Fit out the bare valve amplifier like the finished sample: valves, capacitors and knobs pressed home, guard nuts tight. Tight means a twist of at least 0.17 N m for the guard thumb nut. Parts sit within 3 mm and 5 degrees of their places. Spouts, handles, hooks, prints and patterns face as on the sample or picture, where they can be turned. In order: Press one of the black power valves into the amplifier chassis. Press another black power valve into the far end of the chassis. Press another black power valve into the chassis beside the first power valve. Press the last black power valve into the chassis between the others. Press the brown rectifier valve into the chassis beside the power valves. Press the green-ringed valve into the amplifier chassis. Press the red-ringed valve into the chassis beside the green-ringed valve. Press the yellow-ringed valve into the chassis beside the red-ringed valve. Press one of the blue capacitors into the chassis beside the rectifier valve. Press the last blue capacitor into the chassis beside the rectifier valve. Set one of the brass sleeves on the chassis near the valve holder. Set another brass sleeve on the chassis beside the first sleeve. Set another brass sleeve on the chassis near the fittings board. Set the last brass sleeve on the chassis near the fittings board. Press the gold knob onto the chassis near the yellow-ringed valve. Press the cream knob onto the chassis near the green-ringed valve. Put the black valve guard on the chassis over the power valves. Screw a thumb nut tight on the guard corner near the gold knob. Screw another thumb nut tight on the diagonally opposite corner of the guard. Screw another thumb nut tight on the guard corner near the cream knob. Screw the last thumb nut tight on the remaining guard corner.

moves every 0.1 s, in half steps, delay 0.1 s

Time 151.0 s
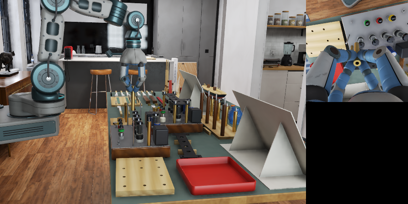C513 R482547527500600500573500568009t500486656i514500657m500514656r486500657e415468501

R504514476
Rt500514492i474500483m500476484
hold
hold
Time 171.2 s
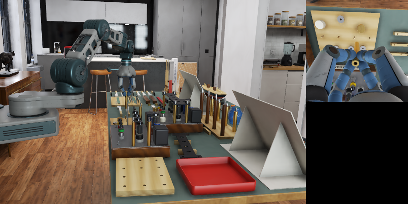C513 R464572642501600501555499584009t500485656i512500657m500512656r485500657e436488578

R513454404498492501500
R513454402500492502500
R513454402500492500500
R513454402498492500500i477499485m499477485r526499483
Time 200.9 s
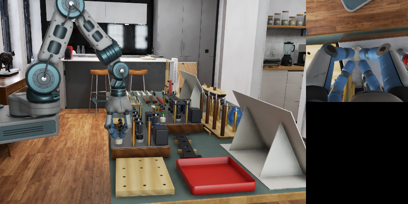C513 R467594524500600500566500575020t500480657i519500657m500519657r480500657e426471505

Rt500509495i487500494m500487493r512500494
Rt500519490i473500484m500473483r527500484
Rt500499501i502500501m500502501r499500501
hold
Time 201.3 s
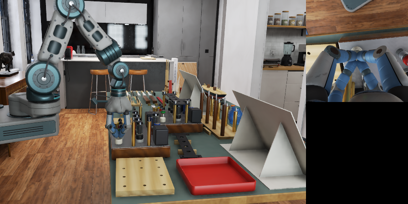C513 R467594524500600500566500575002t500489654i510500654m500510654r489500654e426471505

hold
hold
R500502500
R500510500t500499500
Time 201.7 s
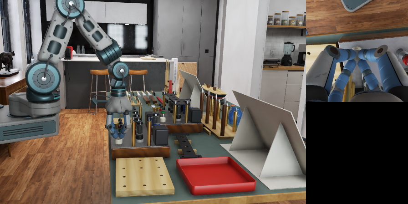C513 R467594524500600500566500575013t500484657i516500657m500516657r484500657e426471505

R500518500
R500520500
R500520500
R500528500
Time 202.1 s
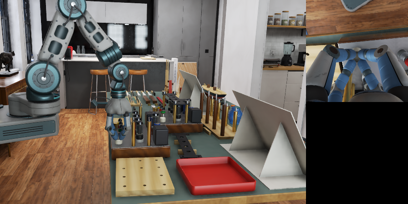C513 R467595524500600500566500575013t500484657i516500657m500516657r484500657e428472506

R500530500m500501501
Rt500502499i495500498m500496498r504500498
Rt500507497i488500494m500488494r512500494
R500528500t500512494i480500489m500480489r520500490
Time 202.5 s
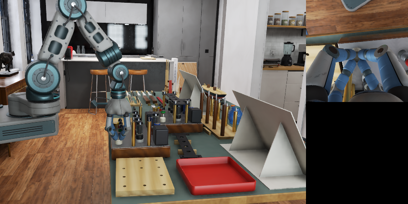C513 R467596524500600500566500575013t500484656i516500657m500516656r484500656e429472506

R500528500t500519490i471500481m500472482r528500483
Rt500520488i469500479m500469479r531500479
R500530500
hold
Ri469500478
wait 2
R500522500
R500514500
R500506500
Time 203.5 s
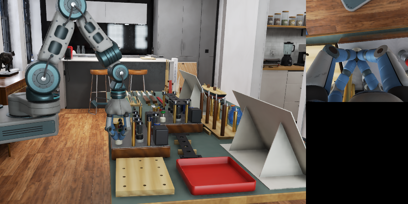C513 R467596524500600500566500575010t500485655i514500656m500514656r485500656e428472506

R500498500
hold
R500496500
Ri470500479m500470479
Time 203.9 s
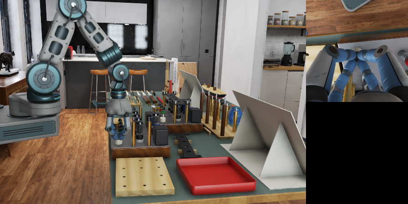C513 R467596524500600500566500575010t500485656i514500656m500514656r485500656e428472506

Rt500519489i471500480m500471480r530500480
R500492500t500518490i472500481m500472481r529500481
R500470500t500506495i486500490m500486490r514500490
R500438500t500481501i516500500m500516500r485500500
R498410500t500461505i541500504m500541504r459500504
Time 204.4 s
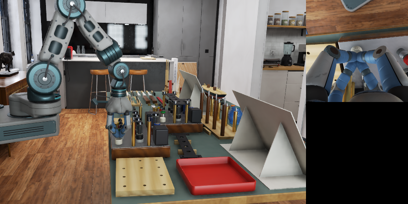C513 R467592524500600500566500575003t500488653i510500653m500510653r489500653e427471506

R502402500t500465504i541500504m500541504r459500504
R515398506t500478501m500528502
R530404511i512500500r488500500
R557428520
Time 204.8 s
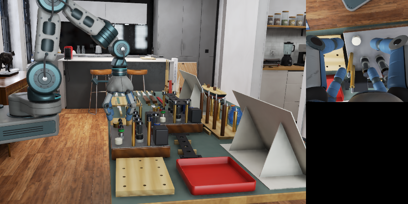C513 R469571524500600500566499575083t500449658i551500657m500551658r449500657e413467500

R579454529
R593484535
R598506536498502500500e587524539
R601520534
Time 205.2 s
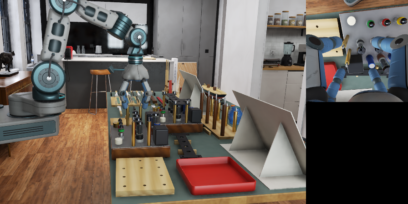C513 R486563530499600500566500575088t500447658i553500658m500553658r447500657e422468505

R601524534
R602526537
R600528536
R601528534
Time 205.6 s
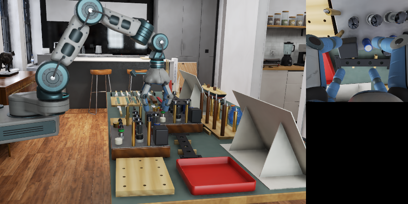C513 R507567538499600499567501574088t500447658i553500658m500553658r447500657e441476514

R600530536
R596538535
R589550532
R576568526501502496500
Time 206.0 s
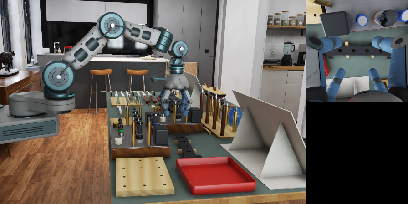C513 R527574545499600500567501575088t500447658i553500658m500553658r447500657e460487523

R558582522
R536578513
R519564507
R506538501
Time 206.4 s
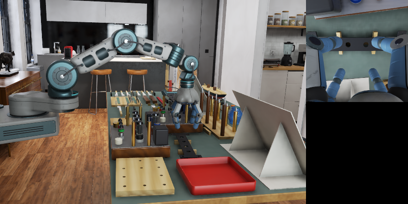C513 R538589548499600500567501574088t500447658i553500658m500553658r447500657e471501530

hold
R500502500
hold
R500504500
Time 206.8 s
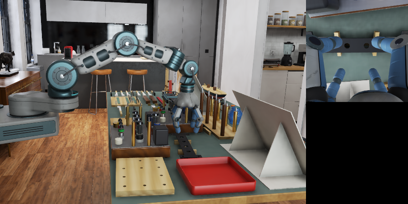C513 R538593548500600500567500574088t500447658i553500658m500553658r447500657e473503530

R500526500
R500552498e511530498
R500570500500498502500e514542501
R500572500
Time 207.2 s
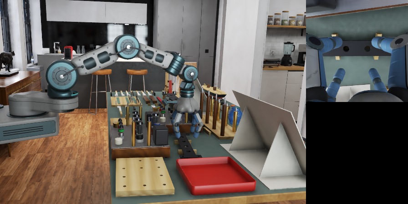C513 R539600548500600500567500574088t500447658i553500658m500553658r447500657e474506530

R500560500
R500542500
R500520500
R500506500
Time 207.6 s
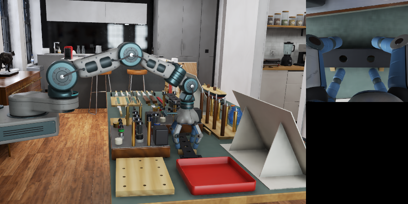C513 R539611548499600500567501575088t500447658i553500658m500553658r447500657e476514531

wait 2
Rt500505500i495500500m500495500r505500500
hold
Rt500505500i495500500m500495500r505500500
Rt500505500i495500500m500495500r505500500
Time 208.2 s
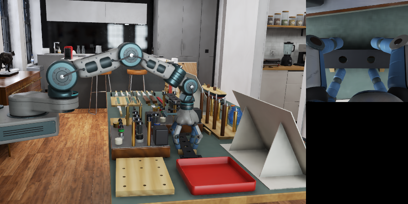C513 R539612548500600500567500575081t500450658i550500658m500550658r450500658e477514531

Rt500505500i495500500m500495500r505500500
Rt500506500i494500500m500494500r505500500
Rt500500499i494500500m500499500r501500500
Rt500509498i487500497m500486497r513500497
Rt500519494i473500491m500472491r528500491
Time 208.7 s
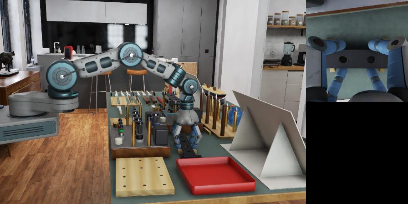C513 R539611548500600500567500574073t500455658i545500658m500546658r454500658e477514531

Rt500526491i463500484m500461484r538500484
Rt500524491m500463484
Rt500523492r536500485
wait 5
R500496500
hold
R500498500
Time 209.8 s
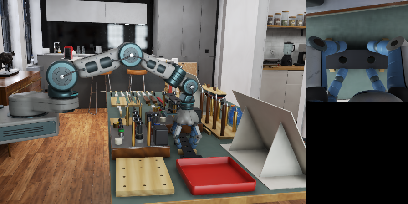C513 R539612548500600500567500574066t500458656i542500657m500543657r457500657e477514531

hold
R500496500
R500478500
R498458500
R498430500
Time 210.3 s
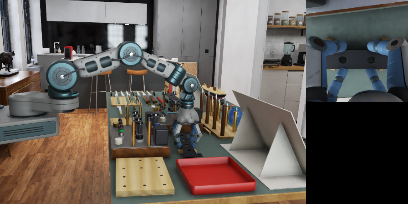C513 R539609548500600500567500575066t500458656i542500657m500543657r457500657e476513531

R498408500
R491394502
R479394503500498500500
R460404505e456440485
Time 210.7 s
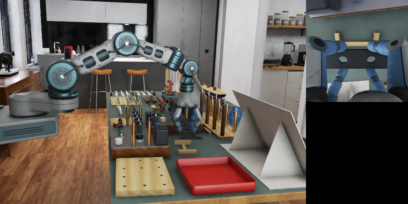C513 R537590548500600500567500575066t500458656i542500657m500543657r457500657e472503530

R442414509500496500500
R423430510500496500500
R410448513500494500500
R400464513500494502500
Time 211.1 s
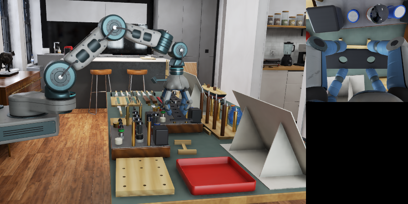C513 R524573550501600500565499576066t500458656i542500657m500543657r457500657e460489527

R396472512500494502500
R396478514500494500500
R396482514500494500500
R398492515500494502500
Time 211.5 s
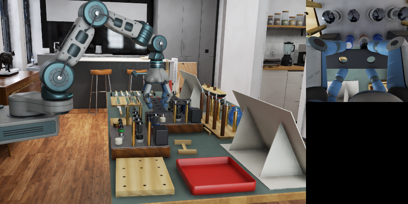C513 R503567553502600500561499579066t500458656i542500657m500543657r457500657e444477522

R405502512500494502500
R430516510
R460524505
R485518503
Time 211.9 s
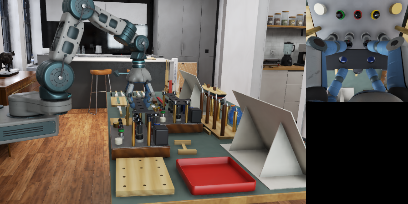C513 R485569556502600499559499581066t500458656i542500657m500543657r457500657e431472519

hold
hold
hold
hold
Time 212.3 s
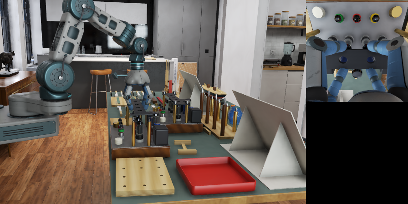C513 R484571556502600499559500581066t500458656i542500657m500543657r457500657e431472519

Rt500522493m499464484
R500502500m499464484
R500506500502500500500i465501485m499464484r536501485
R500510498i465501485m499464484r536501485
R500510498i465501485m499464485r536501485
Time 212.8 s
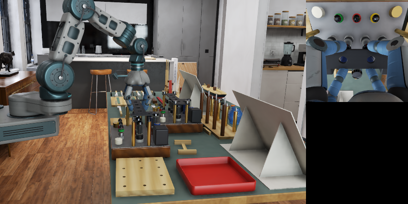C513 R484571556501600500559499581066t500458657i542500657m500543657r457500657e432472519

R500510500i465501485m499464485r536501485
R500510500i465501485m498464484r536501485
R498508500i465501485m498464484r536501485
R498504500i465501485m498464484r536501485
